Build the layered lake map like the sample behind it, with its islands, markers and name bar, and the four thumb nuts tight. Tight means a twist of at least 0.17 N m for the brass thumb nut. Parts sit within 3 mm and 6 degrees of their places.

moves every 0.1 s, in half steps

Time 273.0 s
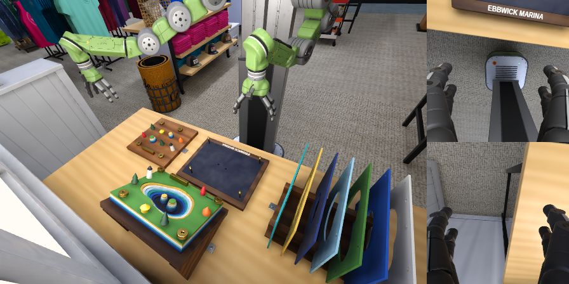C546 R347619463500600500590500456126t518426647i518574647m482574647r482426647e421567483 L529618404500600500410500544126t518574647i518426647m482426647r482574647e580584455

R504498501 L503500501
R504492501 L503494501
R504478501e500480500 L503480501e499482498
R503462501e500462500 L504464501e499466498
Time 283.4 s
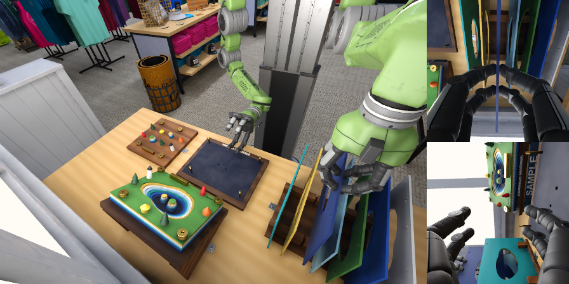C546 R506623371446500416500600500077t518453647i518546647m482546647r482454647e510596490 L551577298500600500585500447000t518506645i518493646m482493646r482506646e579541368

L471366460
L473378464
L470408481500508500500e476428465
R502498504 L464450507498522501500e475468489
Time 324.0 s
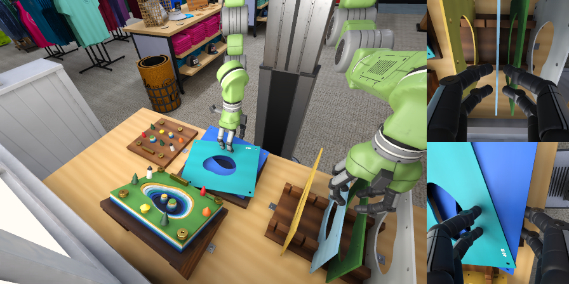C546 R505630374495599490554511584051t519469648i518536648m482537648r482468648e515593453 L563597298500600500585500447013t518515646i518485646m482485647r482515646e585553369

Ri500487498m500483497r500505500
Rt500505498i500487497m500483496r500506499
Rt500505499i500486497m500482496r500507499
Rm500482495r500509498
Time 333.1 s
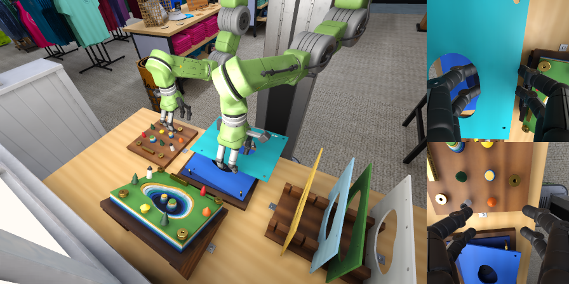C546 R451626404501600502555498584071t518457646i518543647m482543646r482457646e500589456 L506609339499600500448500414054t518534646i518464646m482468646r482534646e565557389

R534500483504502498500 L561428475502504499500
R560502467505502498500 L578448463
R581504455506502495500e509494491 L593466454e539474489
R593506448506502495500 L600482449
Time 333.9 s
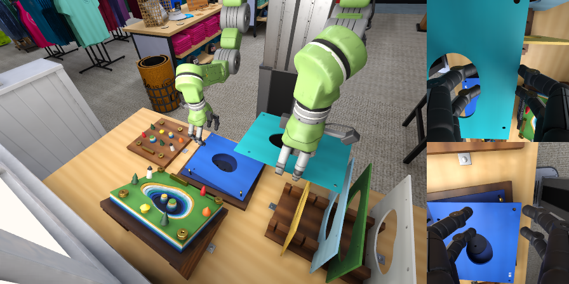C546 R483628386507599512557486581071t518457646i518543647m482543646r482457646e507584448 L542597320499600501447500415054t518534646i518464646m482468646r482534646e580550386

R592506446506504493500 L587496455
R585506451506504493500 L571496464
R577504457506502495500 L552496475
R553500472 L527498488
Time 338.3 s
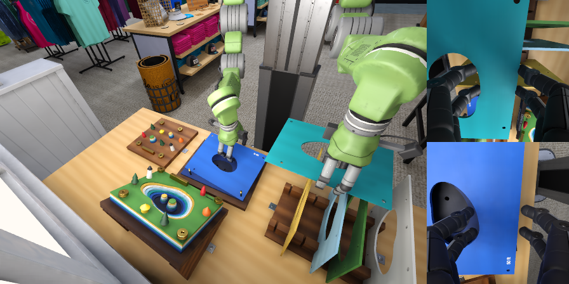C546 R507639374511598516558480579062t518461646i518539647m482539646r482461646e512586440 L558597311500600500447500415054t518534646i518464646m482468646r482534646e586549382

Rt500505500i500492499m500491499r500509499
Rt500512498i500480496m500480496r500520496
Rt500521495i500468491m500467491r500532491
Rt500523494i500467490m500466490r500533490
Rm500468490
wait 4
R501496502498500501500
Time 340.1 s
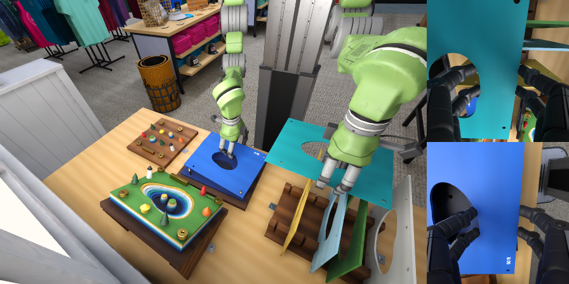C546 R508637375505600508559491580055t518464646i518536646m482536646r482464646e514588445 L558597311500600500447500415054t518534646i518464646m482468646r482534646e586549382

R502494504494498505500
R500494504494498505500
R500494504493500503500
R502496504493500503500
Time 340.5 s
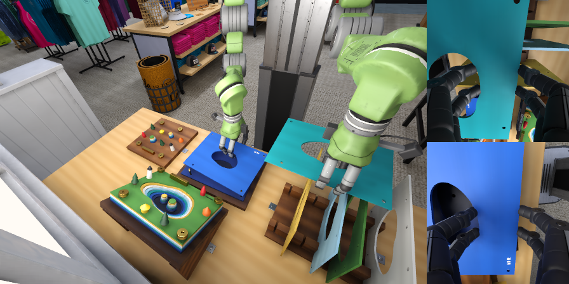C546 R508637375503600503559496581055t518464646i518535646m482536646r482464646e514589448 L558597311500600500447500415054t518534646i518464646m482468646r482534646e586549382

R502496504494500505500
R502496504495500504500
R499496503
R496498502498498501500
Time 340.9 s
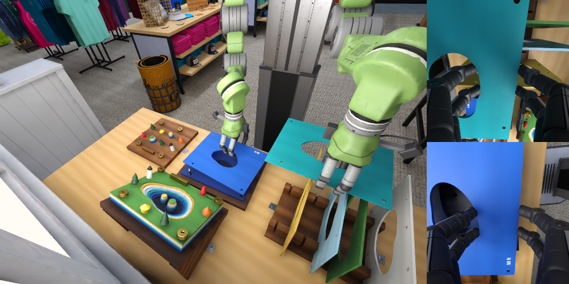C546 R508636375500600501559499581055t518464646i518535646m482536646r482464646e515590450 L558597311500600500447500415054t518534646i518464646m482468646r482534646e586549382

R492498501498494501500
R488500503498492501500
R484500503500492500500
R484500503500490500500 L500498504
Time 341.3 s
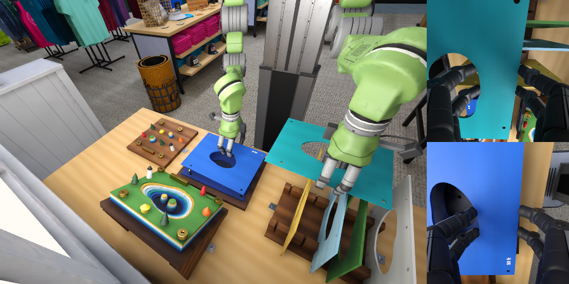C546 R505637375500600501554499584055t518464646i518535646m482536646r482464646e514590450 L558597311500600500447500415054t518534646i518464646m482468646r482534646e586549382

R485498500500490500500
R487496501498492501500
R490496502498494501500
R495498502
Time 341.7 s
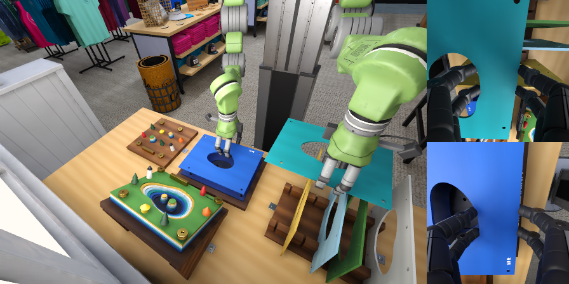C546 R502637375500600500549500587055t518464646i518535646m482536646r482464646e514590449 L558597312500600500447500415054t518534646i518464646m482468646r482534646e586549382

hold
hold
R501500502
R501502502499500503500
R502502504497500503500
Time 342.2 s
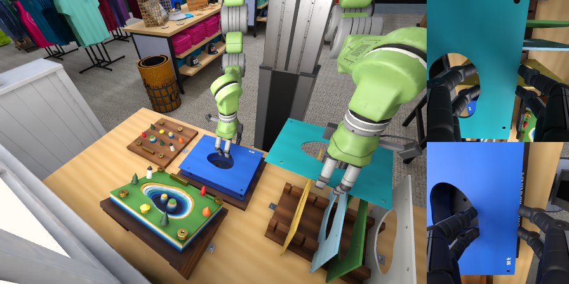C546 R502637374499600500549500587055t518464646i518535646m482536646r482464646e514590449 L558597312500600500447500415054t518534646i518464646m482468646r482534646e586549382

R500502504497502503500
Ri499469491m499468491r499532491
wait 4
Ri499469491m499468491r499532491
Ri499469491m499468491r499532491 Li500536488r500468490
Ri499469491m499468491r499532491
Ri499469491m499468491r499532491
R501500502500498500500i499469491m499468491r499532491
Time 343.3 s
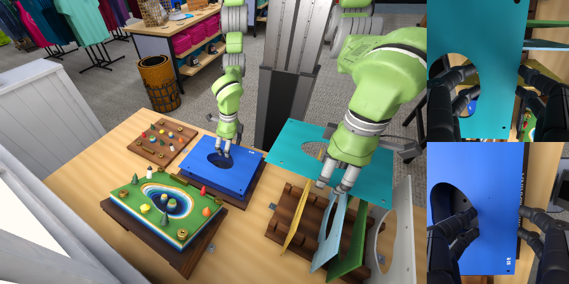C546 R502638375498600499550501587055t518464646i518535646m482536646r482464646e514590450 L558597312500600500447500415054t518534646i518464646m482468646r482534646e586549382

Ri499469491m499468491r499532491
Ri499469491m499468491r499532491
R499500503i499469491m499468491r499532491
R499504503i499469491m499468491r499532491
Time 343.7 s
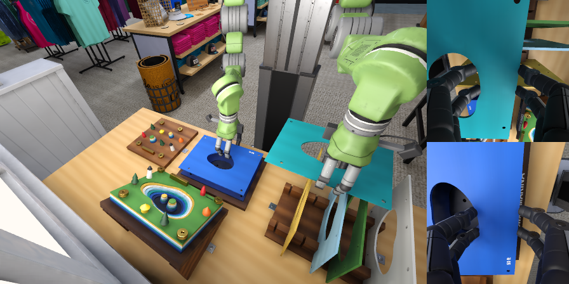C546 R502638375498600500549501587055t518464646i518535646m482536646r482464646e514590450 L558597312500600500447500415054t518534646i518464646m482468646r482534646e586549382

R499504503i499469491m499468491r499532491
R501502502i499469491m499468491r499532491
R501502502t501522494i499469491m499468491r499532491
Ri499469491m499468491r499532491
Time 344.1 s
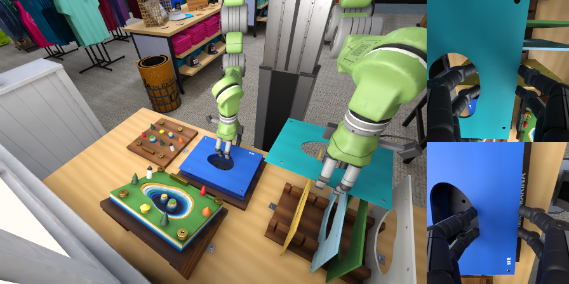C546 R502639375498600500549501587055t518464646i518536646m482536646r482464646e514590450 L558597312500600500447500415054t518534646i518464646m482468646r482534646e586549382

Ri499469491m499468491r499532491
Ri498469491m499468491r499532491
Ri498469491m498468491r498532491
Ri498469491m498468491r498532491
R499502503i498469491m498468491r498532491
R499508503i498469491m498468491r498532491
R499514503i498469491m498468491r498532491
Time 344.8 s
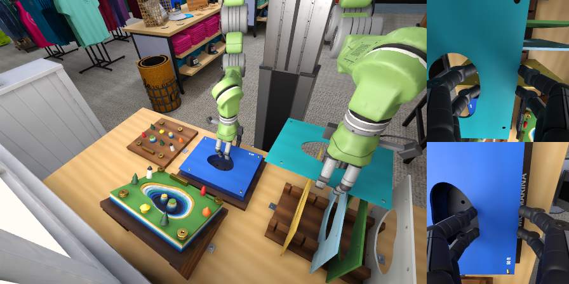C546 R502641375498600500549501587055t518464646i518536646m482536646r482464646e514590450 L558597312500600500447500415054t518534646i518464646m482468646r482534646e586549382

R502518504499500498500i498469491m498468491r498533490
R502520504i498469491m498468491r498532490
R499516503i498469491m498468491r498532491
R499510503i498469491m498468491r498532491
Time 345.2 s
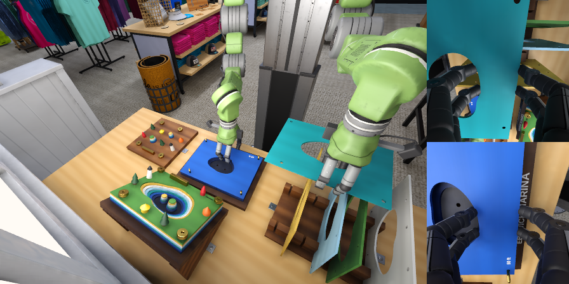C546 R502645375499600500549501587055t518464646i518536646m482536646r482464646e514591451 L558597312500600500447500415054t518534646i518464646m482468646r482534646e586549382

R499506503t500513497i499482496m499482496r499519496
Rt500501500i500498500m500498500r500502500
Rt500499500i500501500m500501500r500499500
Rt500498500i500501500m500501500r500498500
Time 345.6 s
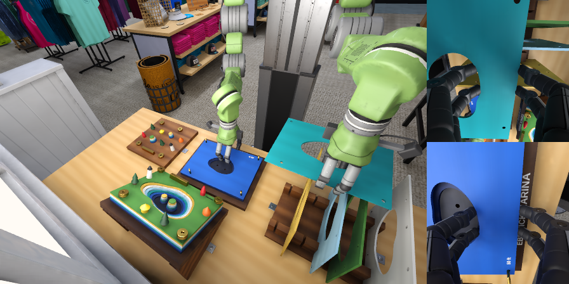C546 R502645375499600499549501587059t518463646i518537647m482538646r482462646e514591451 L558597312500600500447500415054t518534646i518464646m482468646r482534646e586549382

Rt500498500i500501500m500501500r500498500
Rt500498500i500502500m500502500r500498500
Rt500497500i500504500m500503500r500497500
Ri500503500
hold
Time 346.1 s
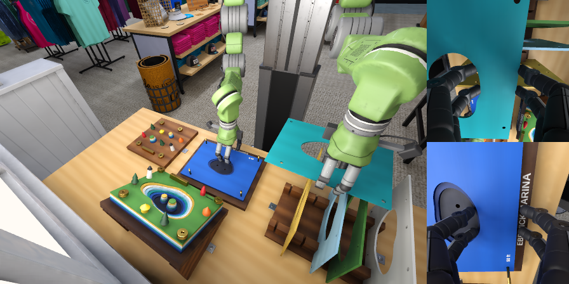C546 R502645375499600499549501587066t518459646i518541647m482540646r482459646e514591451 L558597312500600500447500415054t518534646i518464646m482468646r482534646e586549382

hold
hold
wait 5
R501490502
R501476502
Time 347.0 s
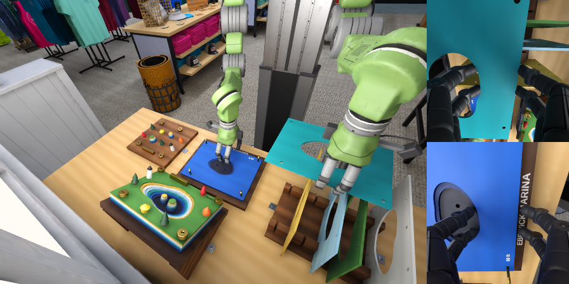C546 R502645375499600499549501587066t518459646i518541647m482541646r482459646e514591451 L558597312500600500447500415054t518534646i518464646m482468646r482534646e586549382

R502464504
R499454503
R499458503
R499472503
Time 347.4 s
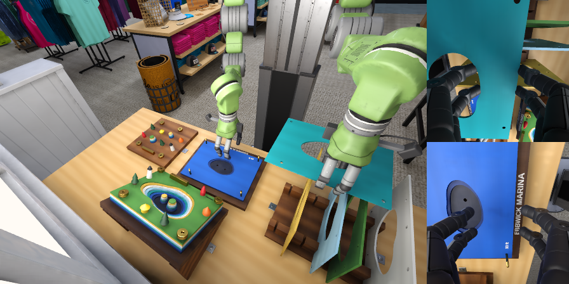C546 R502636375499600499549501587066t518459646i518541647m482541646r482459646e514590450 L558597312500600500447500415054t518534646i518464646m482468646r482534646e586549382

R501486502
hold
R499498503
hold
hold
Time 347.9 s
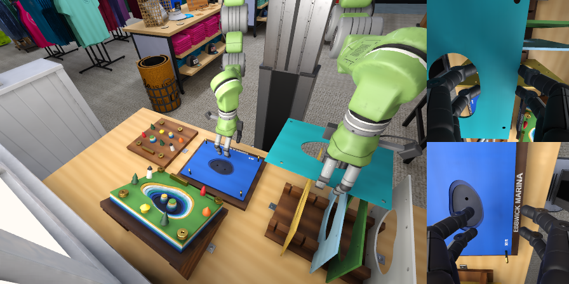C546 R502635375499600499549501587066t518459646i518541646m482541646r482459646e514589450 L558597312500600500447500415054t518534646i518464646m482468646r482534646e586549382

R504496509495500502500t501501500i500498500m500498500r500502500
R511492519486500508500t501508499i500489499m500489499r500511499
R525486537469500518500t500502500i500498500m500498500r500502500
R538480555453500527500t500507499i500490499m500490499r500510499 L496496506
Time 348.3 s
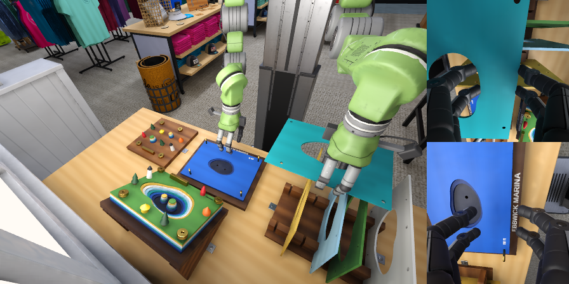C546 R504633378492599488549514586055t519464646i518535646m482535646r482465646e516592460 L558597311500600500447500415054t518534646i518464646m482468646r482534646e586549382

R545476567442500532500t500498501i500504501m500504501r500497501 L482496514
R547474571438500534500 L464496523
R543476568439500531500 L440498533500498500500
R540478561444498527500 L419500540500496500500
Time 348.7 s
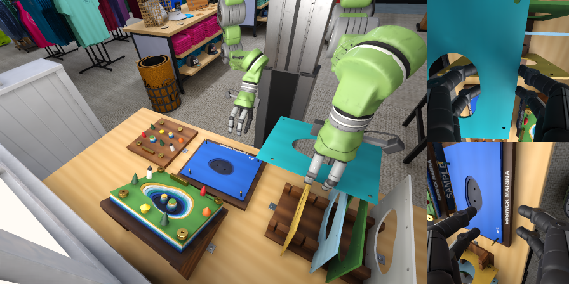C546 R514628391469581450540559570060t519462647i518538647m482538647r482463647e511591495 L551596316500600500447500415054t518534646i518464646m482468646r482534646e583550384

R528484542459498521500 L408500543
R517490523473498512500 L404500545500498500500
R509496509487498506500 L406498544501496502500
L408498545501496502500
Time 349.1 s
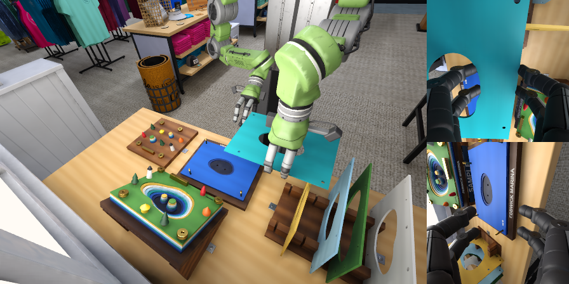C546 R517625396463564433532576556061t519462647i518538647m482538647r482462647e499587503 L531597325500600500449500414054t518534646i518464646m482468646r482534646e575551386

L409498547
L410502549501498502500
L410512549501496502500
L413528545
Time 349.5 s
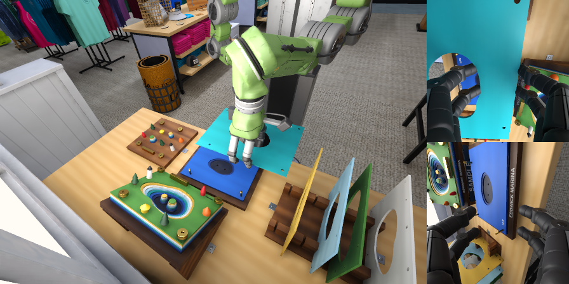C546 R518625397463564433531577556061t519462647i518538647m482538647r482462647e498587503 L511598335500600500451500413054t518534646i518464646m482468646r482534646e565552387

L429546536
L448562525
L464570518
L473570514
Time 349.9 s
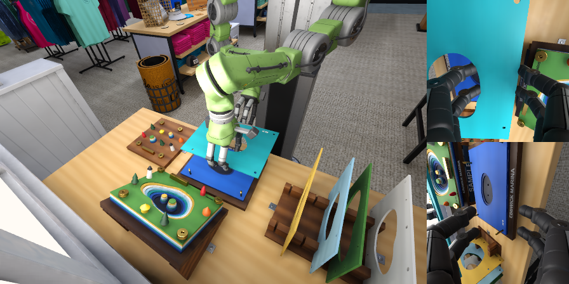C546 R517625397463564433532576556061t519462647i518538647m482538647r482462647e498587503 L498611341501600500452501412054t518534646i518464646m482468646r482534646e558557388

L480570513
L479570512
L479572512
L479566512
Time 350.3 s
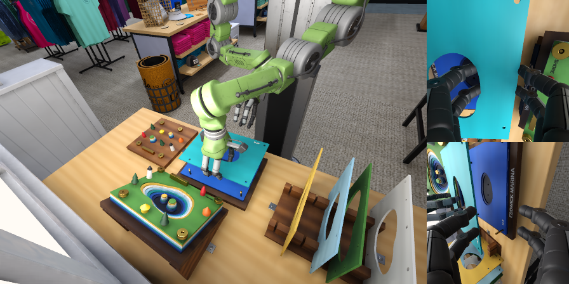C546 R517625397463564433532577556061t519462647i518538647m482538647r482462647e498587503 L492626343500600500452501412054t518534646i518464646m482468646r482534646e555562388

L484552509
L491536504
L498522501
L503514501
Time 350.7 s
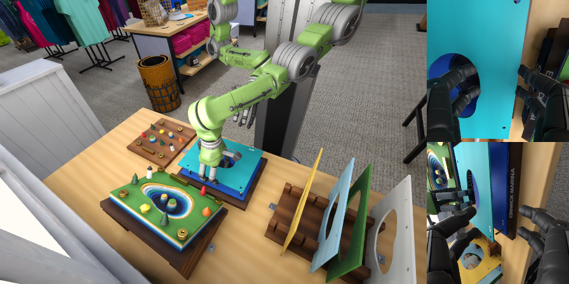C546 R517625397463564433532576556061t519462647i518538647m482538647r482462647e498587503 L489635345500600500452500412054t518534646i518464646m482468646r482534646e553564388

L503508501
L503506501
L503502501
L503500501
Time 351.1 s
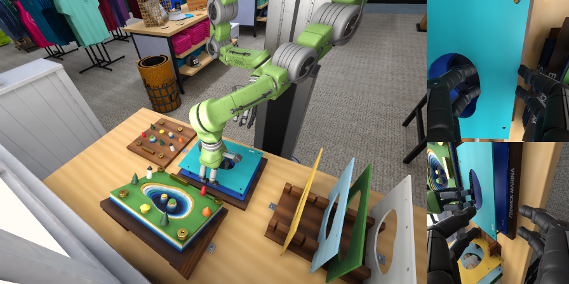C546 R517625397463564433532576556061t519462647i518538647m482538647r482462647e498587503 L489637345500600500452500412054t518534646i518464646m482468646r482534646e553564388

L503500501
hold
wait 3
R504500500
L504496500
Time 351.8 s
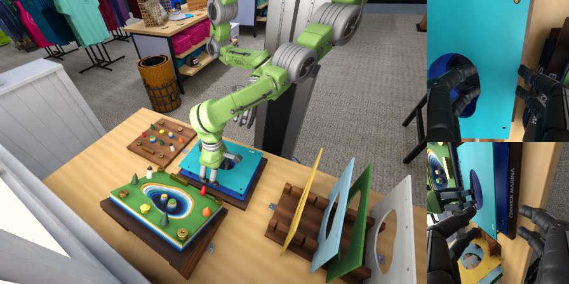C546 R517625397463564433532576556061t519462647i518538647m482538647r482462647e498587502 L489637345500600500452500412054t518534646i518464646m482468646r482534646e553564388

hold
hold
hold
L502500499
L500502500
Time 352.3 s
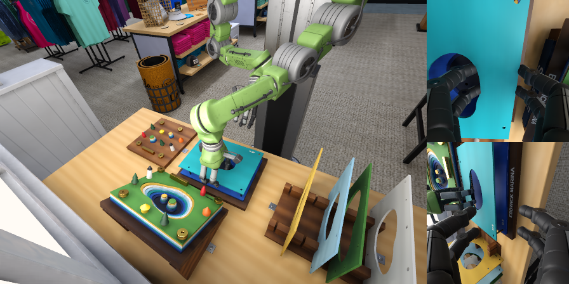C546 R518625396463564433532576556061t519462647i518538647m482538647r482462647e498588502 L490637344500600500452500412054t518534646i518464646m482468646r482534646e553564388

L500502500502498499500
L501502502
L503502501
L503504501
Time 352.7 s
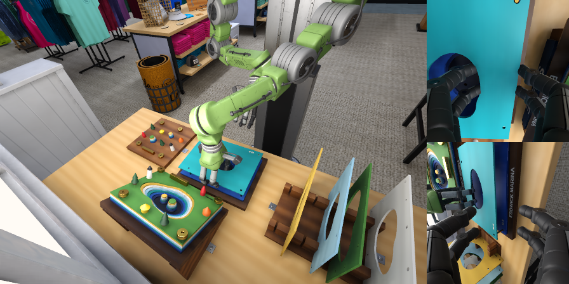C546 R518625396463564433532576556061t519462647i518538647m482538647r482462647e498588502 L489638344500600501452501412054t518534646i518464646m482468646r482534646e552564387

L503504501
L503504501
hold
L503500501
hold
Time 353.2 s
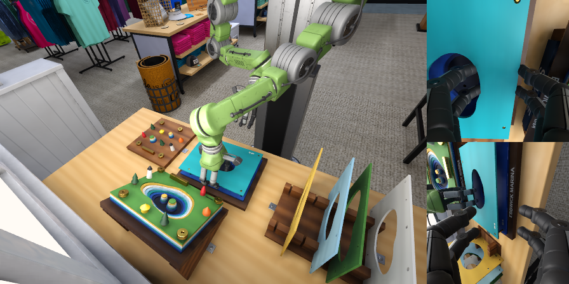C546 R518625396463564433532576556061t519462647i518538647m482538647r482462647e498588502 L489639344500600501452501412054t518534646i518464646m482468646r482534646e552564387

hold
hold
L503502501
L503504501
L503510501
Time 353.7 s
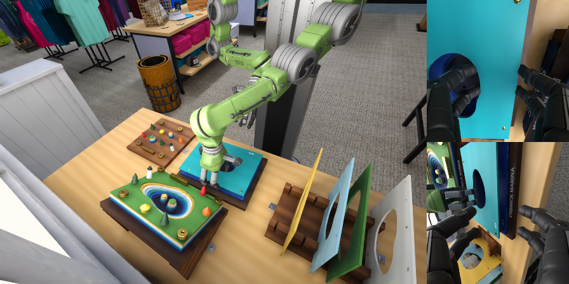C546 R518625396463564433532576556061t519462647i518538647m482538647r482462647e498588502 L489640344500600501452501412054t518534646i518464646m482468646r482534646e552565387

L501514502
L501518502
L503516501498500501500t500482496i500527492m500525492r500475494
L503510501t500494499i500510499m500509499r500491499
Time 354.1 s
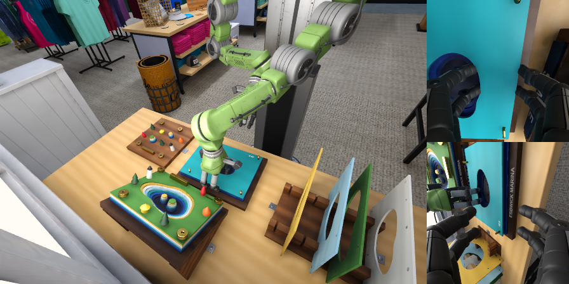C546 R518625396463564433532576556061t519462647i518538647m482538647r482462647e498588502 L489644344500600500452500412055t518534646i518464646m482468646r482534647e552565387

Lt500501500i500499500m500499500r500501500
Lt500501500i500499500m500499500r500501500
Lt500501500i500498500m500498500r500501500
L503502501t500501500i500497500m500498500r500501500
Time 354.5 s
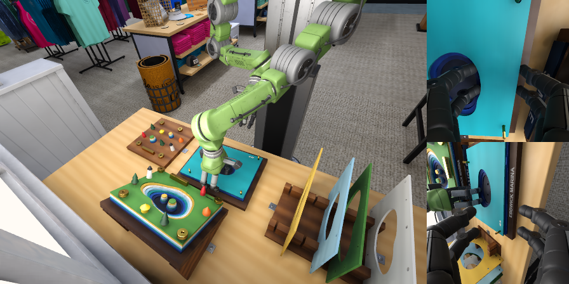C546 R518625396463564433532576556061t519462647i518538647m482538647r482462647e498587502 L489644344500600500452500412059t518537646i518462646m482465647r482537647e552565387

Lt500504500i500494501m500494500r500505500
Lt500505500i500493501m500494500
Lt500503500i500493501
Li500493501
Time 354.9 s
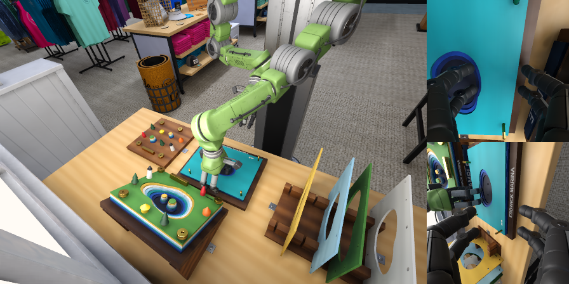C546 R518625396463564433532576556061t519462647i518538647m482538647r482462647e498588502 L490645344500600500452500412068t518541646i518457647m482460647r482541647e552565387

L503496501i500498500
L500480500i500503500
L503468501
L503458501
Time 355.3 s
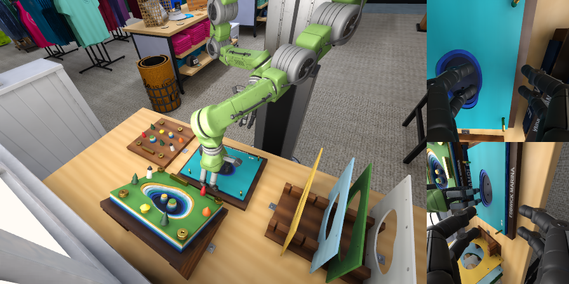C546 R518625396463564433532576556061t519462647i518538647m482538647r482462647e498588502 L490640344500600500452500412067t518541646i518458647m482459647r482541647e552565387

Re500500500 L504450500t500497500i500502500m500503500r500497500e503482501
L513444494500492500500t500492500i500507500m500508500r500492500
L527438486502482499500t500488500i500512500m500512500r500488500
L546418475502470499500t500488500i500512500m500512500r500488500
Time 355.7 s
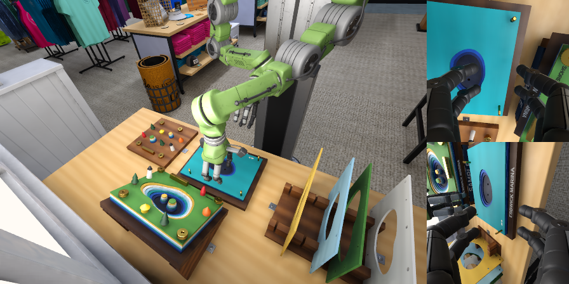C546 R518625397463564433532576556061t519462647i518538647m482538647r482462647e498587502 L493628342500600500460500408050t518532647i518466647m482467647r482533647e555563388

L561398464500458500500t500488500i500512500m500512500r500488500
L570386460499450498500t500488500i500513500m500512500r500487500
L575386458501448497500t500489500i500513500m500512500r500487500
L590394447501442497500t500497500i500505499m500505499r500495499
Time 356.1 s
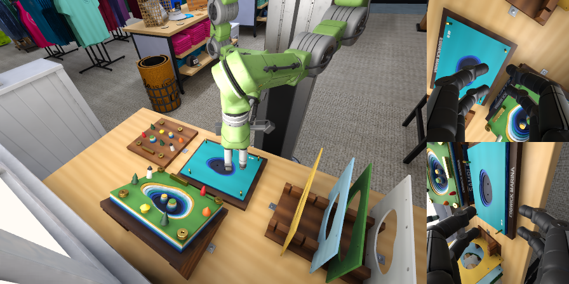C546 R518625396463564433532577556061t519462647i518538647m482538647r482462647e498587502 L508604333499600500496500400021t518518647i518480647m482481647r482518647e563558386

L608410432501434497500t500490497i500515495m500515495r500485495
L620444425501430497500t500498500i500504500m500503500r500497500
Rr500499500 L626472420502430499500t500492498i500511497m500510497r500489497
R501500497498500501500 L628490419502432499500t500502501i500497502m500497502r500504502
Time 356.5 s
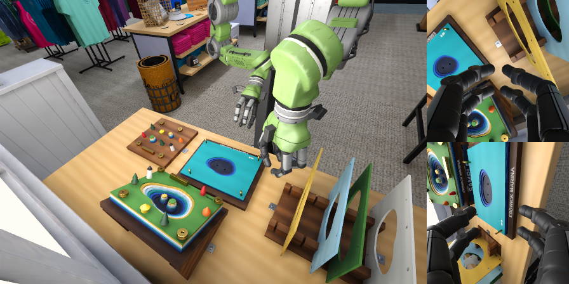C546 R518625396463564433532577556061t519462647i518538647m482538647r482462647e498587502 L533594317499600500545500411006t518512645i518489645m482489644r482510645e572553380

R499500492494500505500 L628496419501434497500
R489500476481502511500 L621500422499436498500
R479502457469502518500 L611500429499440498500i500498501
R472504442458500523500 L584504447499456498500
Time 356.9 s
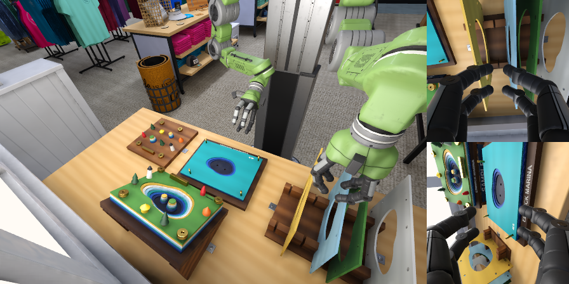C546 R514625389456549424524587542061t519462647i518538647m482538647r482461647e499588501 L558594301499600500580501439014t518515646i518485647m482486646r482515646e582553371

R469504435452500526500e511508495 L554508469499472498500e521498482
R468504433449500529500 L527514486
R471504434451500528500 L508514499
R476502447461498522500 L501510502
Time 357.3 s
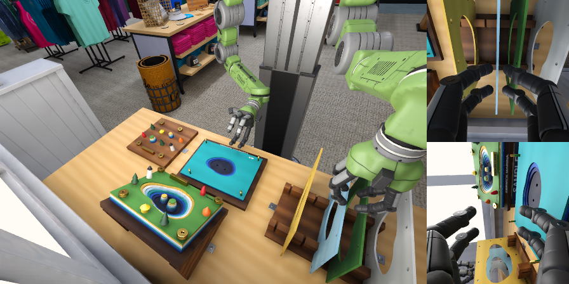C546 R508625374451511414505599510061t519462647i518539647m482538647r482461647e507592495 L563597298500600500584500446014t518515646i518485647m482486646r482515646e585554369

R483502462472498515500 L499504503
R491502480484500509500 L499502503500500500500
hold
hold
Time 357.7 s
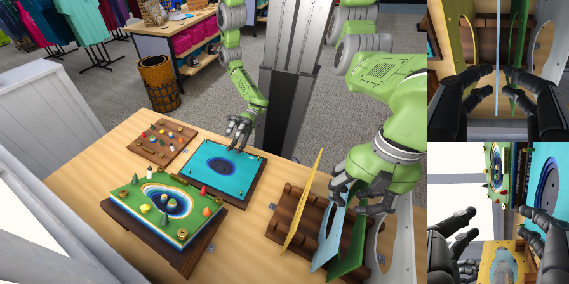C546 R506625370451500413500600500061t519462647i518539647m482538647r482461647e511593490 L563598297500600500584500446014t518515646i518485647m482486646r482515646e585555369

L500496504
hold
hold
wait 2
R499498503 L499498503
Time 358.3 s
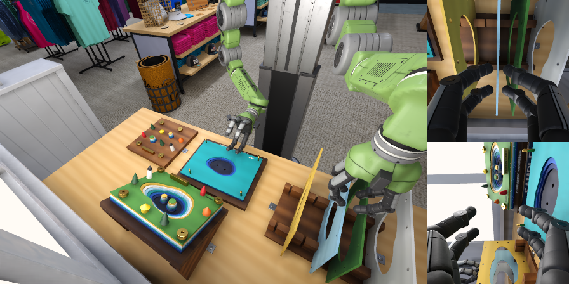C546 R506625370451500413500600500061t519462647i518539647m482538647r482461647e511593490 L563597298500600500584500446014t518515646i518485647m482486646r482515646e585555369

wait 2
R499498503
hold
L499500503
L499502503
L499508503
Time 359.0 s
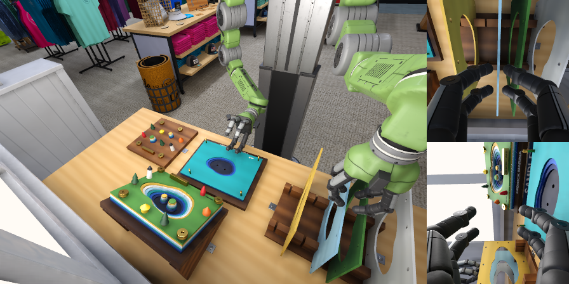C546 R506625370451500413500600500061t519462647i518539647m482538647r482461647e511593490 L562598298500600500584500446014t518515646i518485647m482486646r482515646e584555369

L502518504
L502528504
L501530502
L499528503
